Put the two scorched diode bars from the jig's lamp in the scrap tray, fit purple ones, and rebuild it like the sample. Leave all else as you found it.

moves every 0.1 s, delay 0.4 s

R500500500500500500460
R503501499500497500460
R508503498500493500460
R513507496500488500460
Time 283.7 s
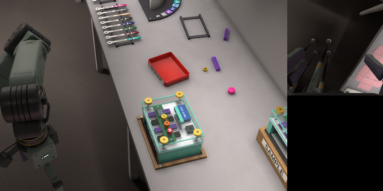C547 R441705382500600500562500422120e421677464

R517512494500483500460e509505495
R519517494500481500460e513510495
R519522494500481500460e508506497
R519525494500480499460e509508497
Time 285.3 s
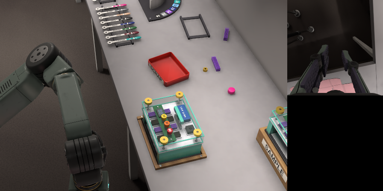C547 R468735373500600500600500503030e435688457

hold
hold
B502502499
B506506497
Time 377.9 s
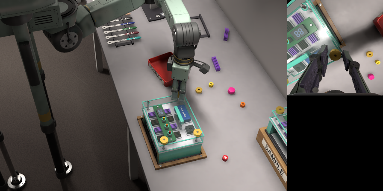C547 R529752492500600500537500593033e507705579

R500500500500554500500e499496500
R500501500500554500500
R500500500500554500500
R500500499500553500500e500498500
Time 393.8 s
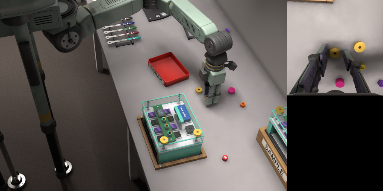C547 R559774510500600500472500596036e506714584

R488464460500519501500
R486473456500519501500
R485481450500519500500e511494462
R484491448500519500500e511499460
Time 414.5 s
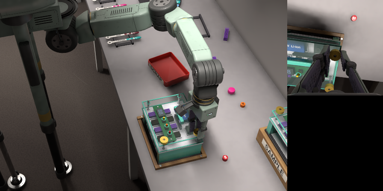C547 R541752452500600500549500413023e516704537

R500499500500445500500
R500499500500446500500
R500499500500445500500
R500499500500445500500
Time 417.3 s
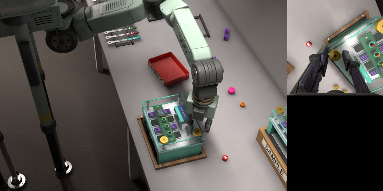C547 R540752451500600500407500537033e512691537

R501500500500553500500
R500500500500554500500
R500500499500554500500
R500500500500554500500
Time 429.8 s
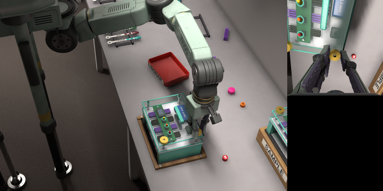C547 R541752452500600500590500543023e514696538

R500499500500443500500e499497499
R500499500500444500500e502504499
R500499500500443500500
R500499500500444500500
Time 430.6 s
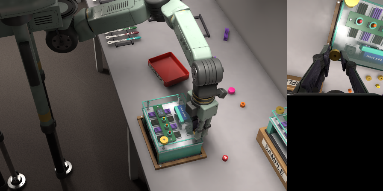C547 R540752452500600500441500580023e513694538

R500497500e500501499
hold
R500500500500500500500
hold
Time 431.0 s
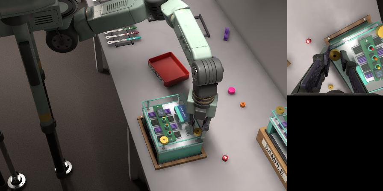C547 R540751452500600500401500516023e513692538

hold
hold
hold
hold
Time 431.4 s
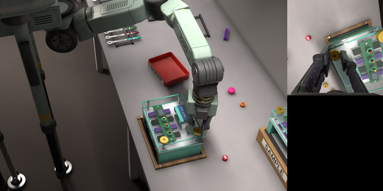C547 R540751452500600500401500511023e513693537

R500493500500505500500
R501486501500510500500
R504481504500515500500
R508481509500518500500
R518487519500520500500
R527496529500519500500
R534501535500519500500
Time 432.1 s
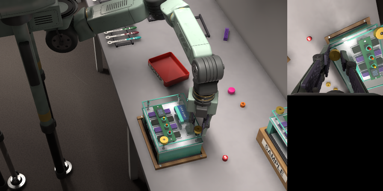C547 R541748452500600500402500519023e512692537

R536505537500519500500
R536512538500520500500
R534522536500520500500
R530531532500520500500
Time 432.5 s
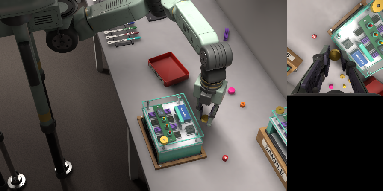C547 R548742459500600500411500545023e512692542

R527535529500519499500
R527536528500519499500
R527537528500520499500
R524536525500520499500
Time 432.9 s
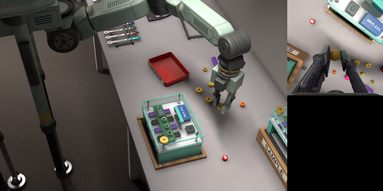C547 R563748475499600500427500569023e514697550

R520535522500520499500
R512529512500519500500
R505523505501519500500
R501515501501516499500
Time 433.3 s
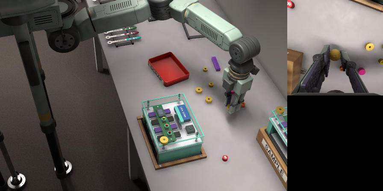C547 R575763487500600500450500587023e515707556

R500509500500512499513
R500504500499507500500
hold
R500500500500500500500
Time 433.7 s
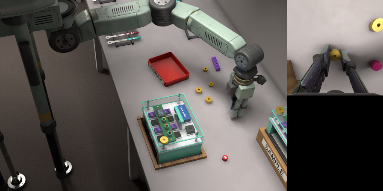C547 R580776494500600500477500597023e516714557

hold
hold
hold
hold
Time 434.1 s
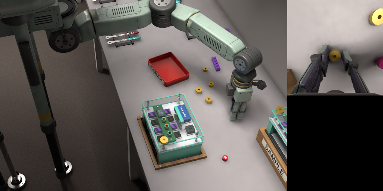C547 R581779494500600500489500599033e516715558

R500492500500505500500
R499483499500510500497
R497469497500515500500
R493459494500518500500
R485455489500519500500
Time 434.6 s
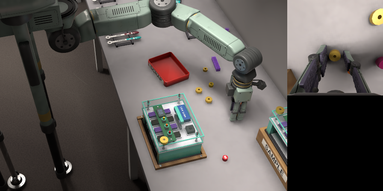C547 R580779494500600500489500599036e516715558

R477456483500519500500
R471459479500520500500
R467463476500520501500
R464472473501519501500
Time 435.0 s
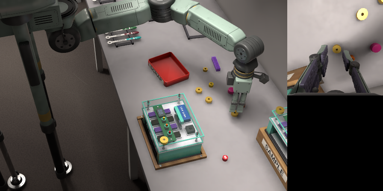C547 R578764492501600500513500599033e516710557

R461479470501519501500
R458489468500519500500e501497490
R457497468500519500500
R455500466500520501500
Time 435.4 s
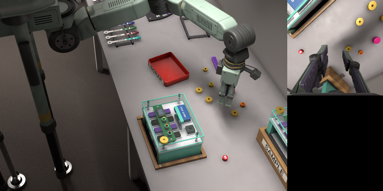C547 R566747483500600500541500591033e514701556

R456500466500519501500
R457500468500519501500
R457500468500519501500
R456500467499519501500
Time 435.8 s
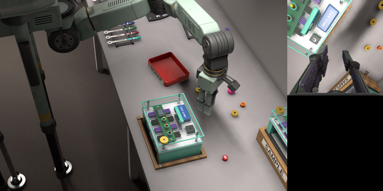C547 R547743469501600500565499576033e514698552

R458500468499519500500
R466503475500519500500
R474507480500520501500
R487516489500520501500
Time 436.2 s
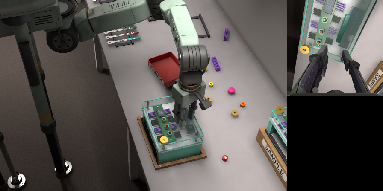C547 R528743455500600500584500554033e514697544

R495522496499519500500
R499520500499516500500
R500512501500512500500
R501506500
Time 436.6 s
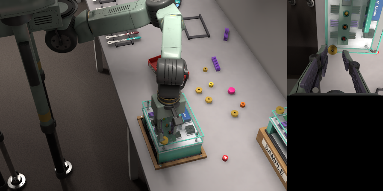C547 R515745444500600500596500527033e514698534

R500502500500502500500
R500500500
hold
hold
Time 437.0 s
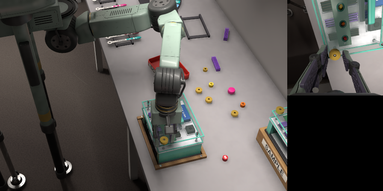C547 R514753444500600500600500506033e516703534

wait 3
R500500500500522500500
R500500500500544500500
R500501500500553500500
R500500500500552500500
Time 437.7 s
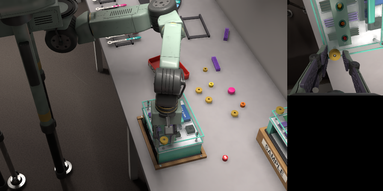C547 R514753444500600500600500505033e516703534

R500500500500554500500
R499500500501553500500e500500499
R499500500501553500500e499496499
R500500500500553500500
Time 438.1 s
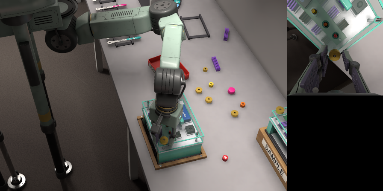C547 R514753444500600500585500447033e516706534

R500501500500553500500
R500500500500553500500e500499500
R500499500500553500500e499493501
R500499500500554500500
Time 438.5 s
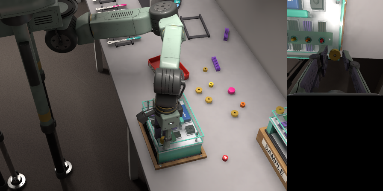C547 R514753444500600500522500403033e517706533

R500501501500554500500
R500501500500549500500
R500500500500532500500
hold
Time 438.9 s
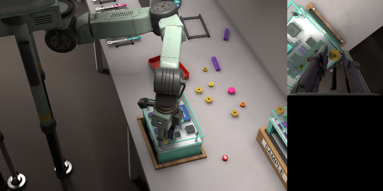C547 R514752444500600500446500416033e517706533

hold
R500500500500500500484
hold
hold
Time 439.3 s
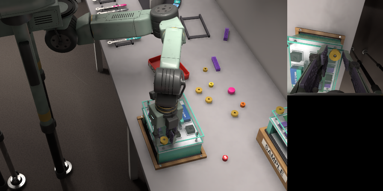C547 R514753444500600500409500458033e517709533

hold
hold
hold
hold
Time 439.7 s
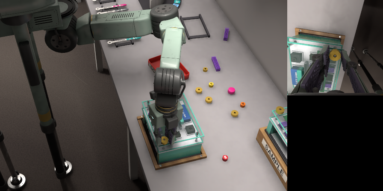C547 R514753444500600500409500459024e517709533

R500500500500500500490
R500500500500496500500
R500500500500478500500
R500500500500458500500
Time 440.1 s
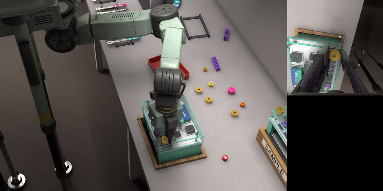C547 R514753444500600500409500459023e517709533

R500500500500447500500
R500500500500446500500
R500500500500446500500
R500500500500446500500
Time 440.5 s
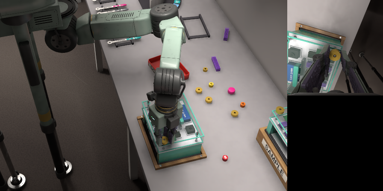C547 R514753444500600500420500440023e517708533

R500500500500447500500
R500500500500447500500
R500500500500447500500
R500500500500446500500
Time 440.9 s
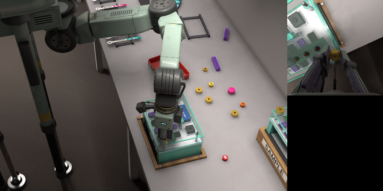C547 R514753444500600500488500401023e516704534

R500500500500446500500
R500500500500445500500
R500500500500446500500
R500500500500445500500e499498501
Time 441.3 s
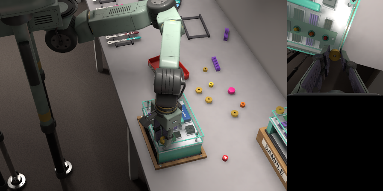C547 R514753444500600500562500421023e515700534

R500500500500446500500
R500500500500446500500e499498501
R500500500500447500500e502505501
R500500500500446500500
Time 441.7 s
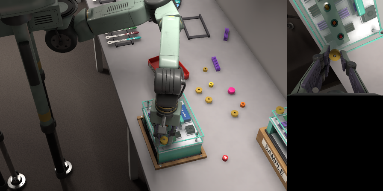C547 R514753444500600500600500491023e513694535

R500500500500446500500e498495501
R500500500500446500500e501503501
R500500500500446500500
R500500500500447500500e500501501
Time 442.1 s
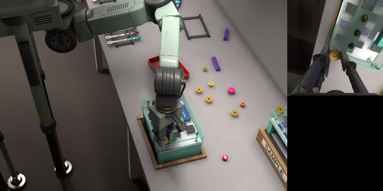C547 R514753444500600500576500565023e513695535

R500500500500447500500e501504500
R500500500500446500500
R500500500500445500500e500499500
R500500500500450500500e502504500
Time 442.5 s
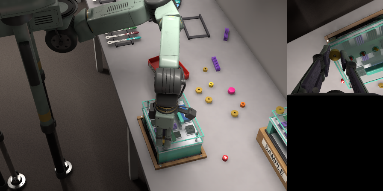C547 R514753444500600500507500600023e513694535

R500500500500467500500
hold
hold
hold
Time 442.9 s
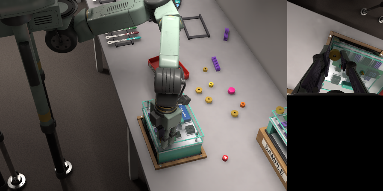C547 R514753444500600500434500575023e513694535

R500500500500500500510
hold
hold
hold
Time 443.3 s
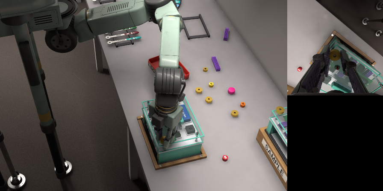C547 R514753444500600500421500561023e513694535

R500500500500512499500
R500500500500533500500
R500500500500548500500
R500500500500553500500e504514499
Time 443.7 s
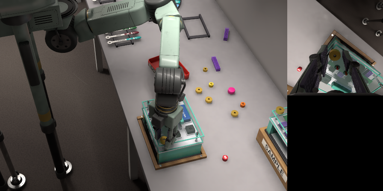C547 R514753444500600500421500561033e513694535

R500500500500554500500
R500500500500554500500
R501500500500553500500
R500500500500554500500
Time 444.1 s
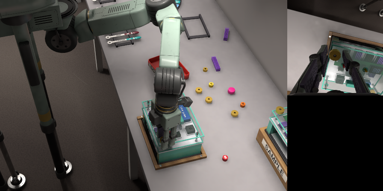C547 R514752444500600500461500592033e514697535

R500500500500554500500
R500500500500555500500e503513498
R500500500500554500500
R501500499500554500500
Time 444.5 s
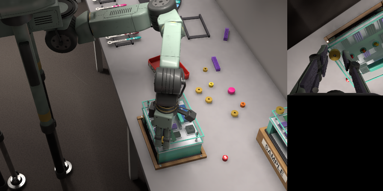C547 R514752444500600500537500593033e516702534

R501501500500554500500e499495500
R500500499500554500500
R500499500500554500500
R500500500500554500500
